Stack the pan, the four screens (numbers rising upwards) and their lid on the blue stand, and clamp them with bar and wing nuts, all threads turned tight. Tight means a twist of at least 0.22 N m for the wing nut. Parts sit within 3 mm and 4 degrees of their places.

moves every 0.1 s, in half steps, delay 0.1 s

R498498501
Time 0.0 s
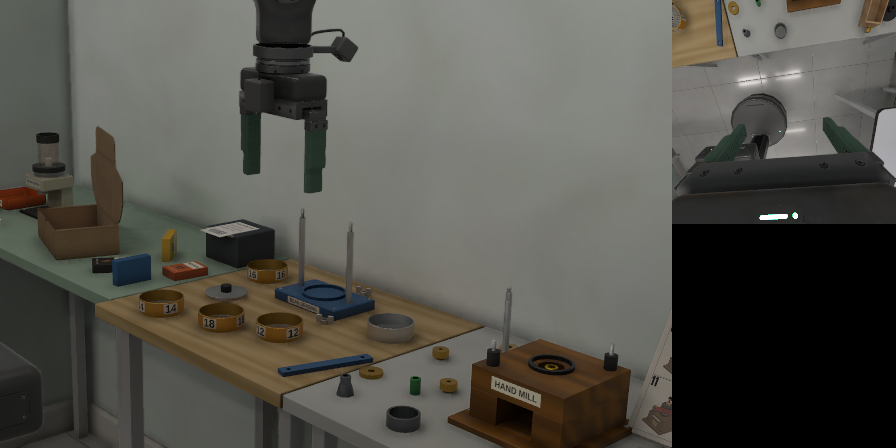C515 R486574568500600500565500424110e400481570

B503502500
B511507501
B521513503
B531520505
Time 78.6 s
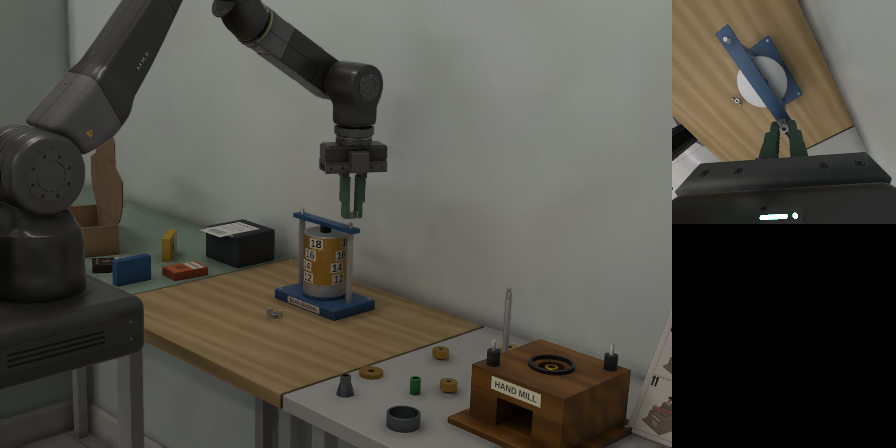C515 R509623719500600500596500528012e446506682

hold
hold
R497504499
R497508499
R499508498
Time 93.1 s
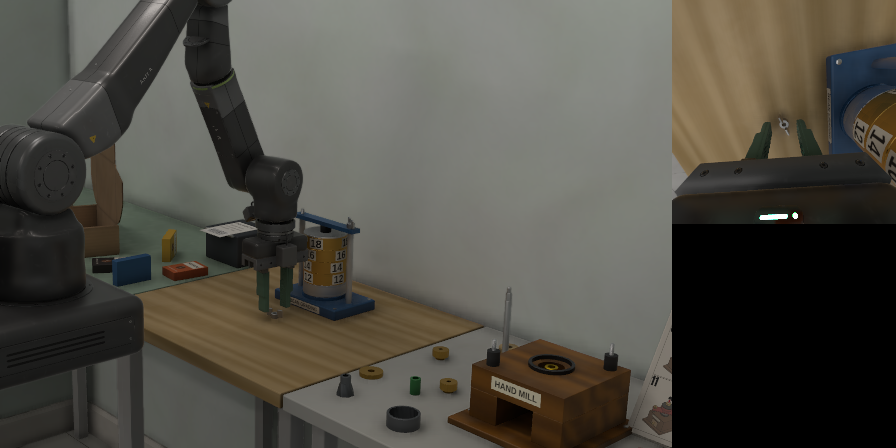C515 R476664711500600500578500563035e446519699

R499516498
R499508498
hold
hold
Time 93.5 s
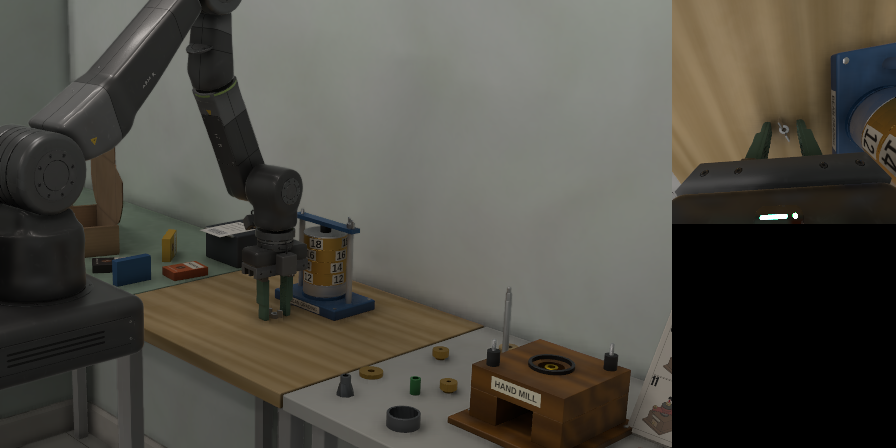C515 R476667710500600500578500563035e447521700

R499498498500500500465
hold
hold
hold
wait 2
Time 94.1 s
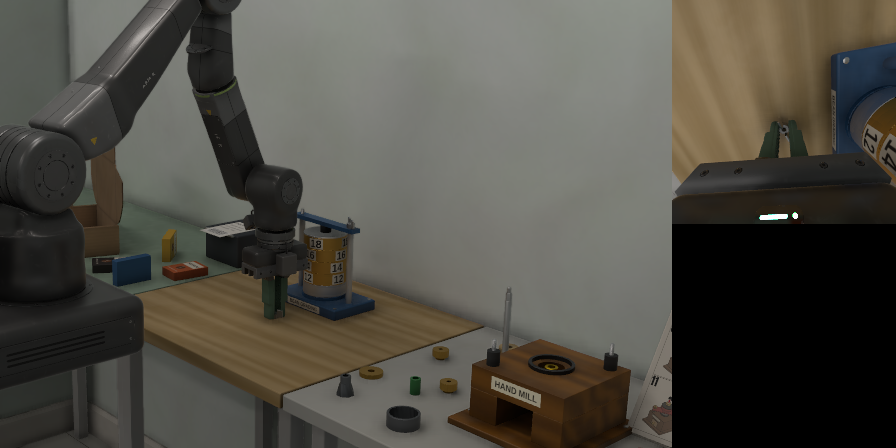C515 R476667710500600500578500563012e447521700

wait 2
R499482498
R500462500
R499434503
R502414506
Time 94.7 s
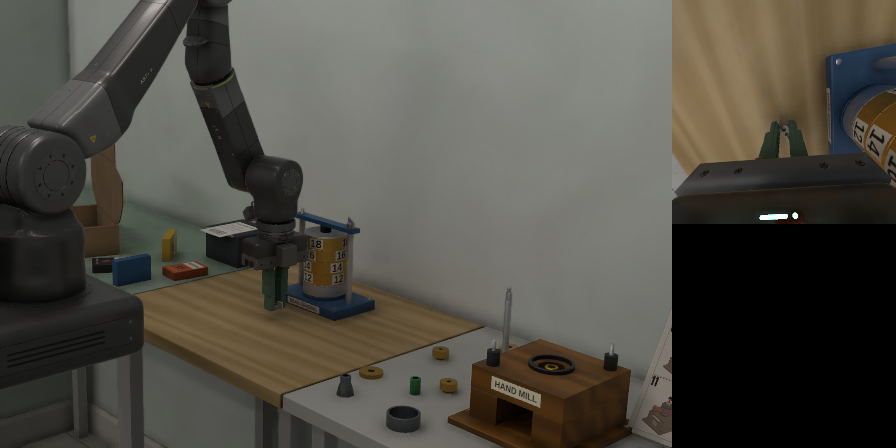C515 R476659711500600500578500563012e443515696

R504402514
R507402526
R513406539
R516412550
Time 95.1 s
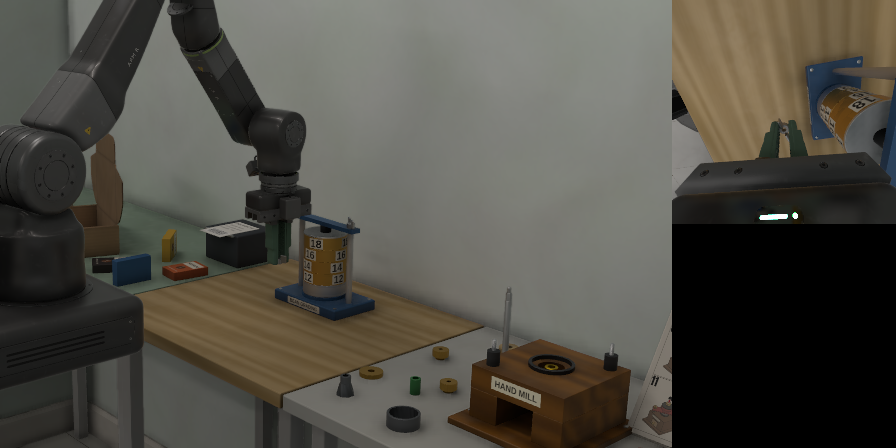C515 R478638716500600500578500563012e435502687

R518420560
R523428568
R526436576
R525448579
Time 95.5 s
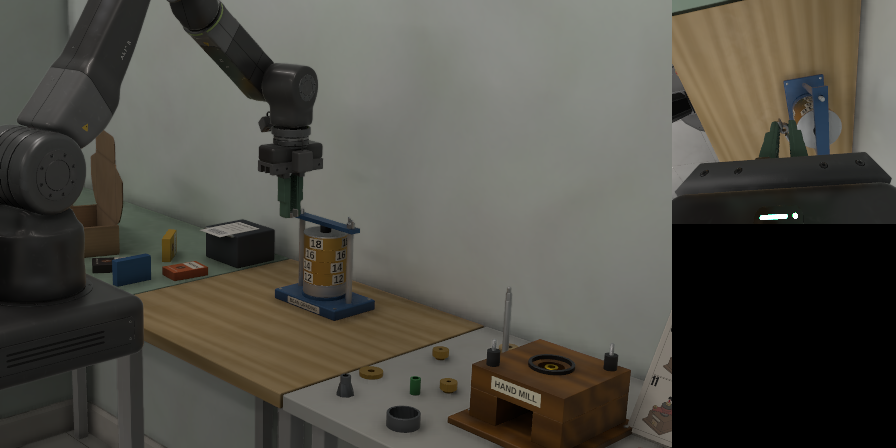C515 R483621732500600499578500563012e431501687

R521480565
R516512547
R509524525
R502520506
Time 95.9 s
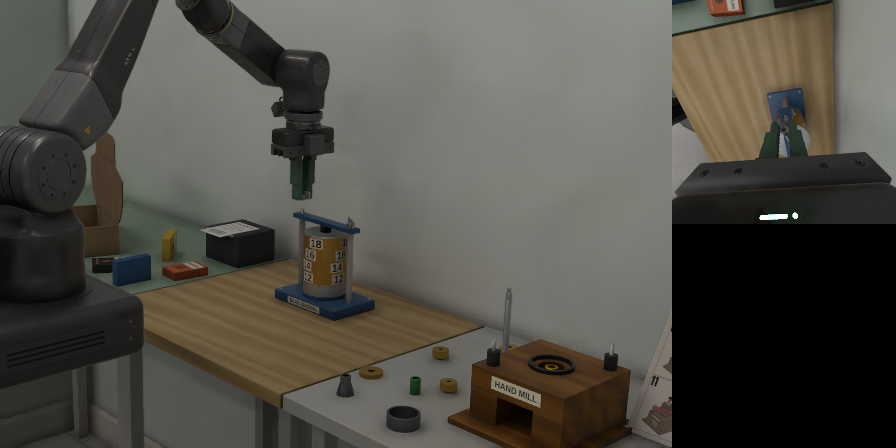C515 R487621743500600499578501563012e433506693

R499510498
hold
hold
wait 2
R499502498
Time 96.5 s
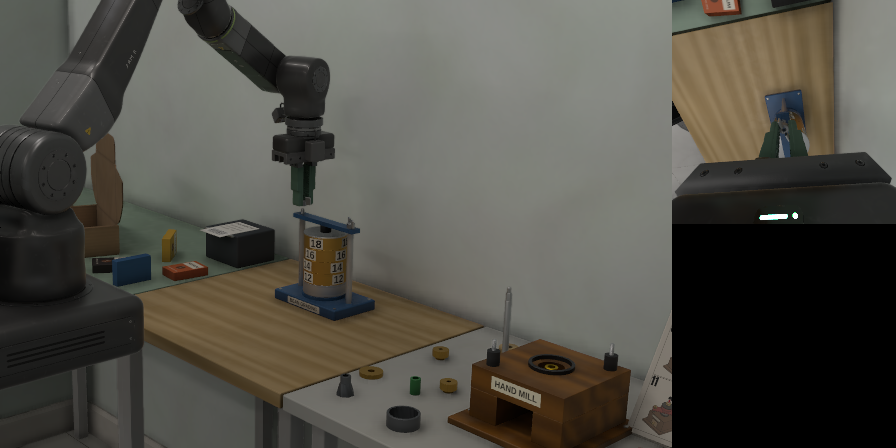C515 R487623743500600500578500563012e433506694

R498506497
R498510497
R499510498
R499510498
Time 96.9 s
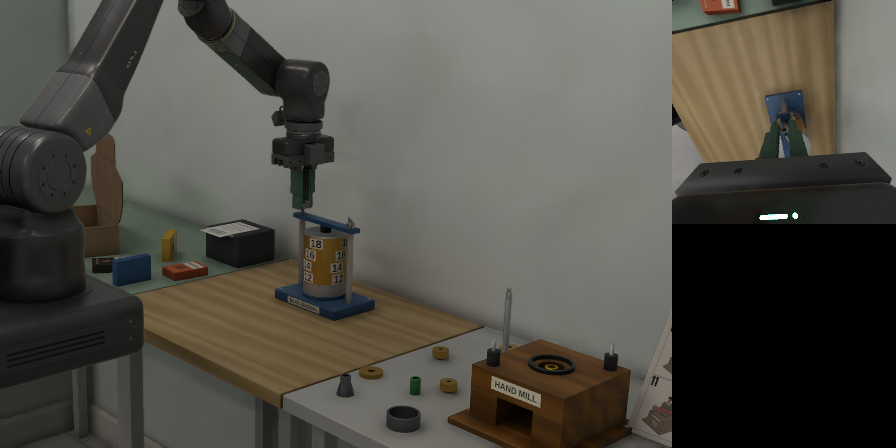C515 R487625743500600500578500563012e434507694

R499508498
R499504498
hold
hold
R499500498500546500500
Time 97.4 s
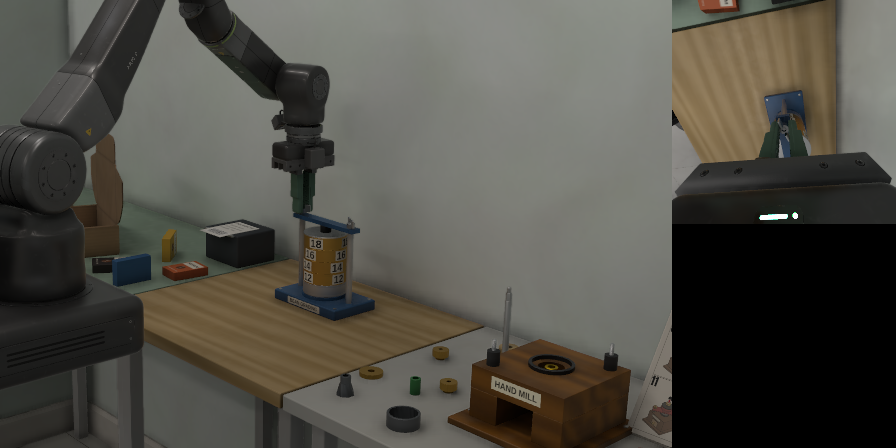C515 R487626743500600500578500563012e434508695

R499500498500594500500
R499500498500608500500
R499500498500608500500
R499500498502610499500
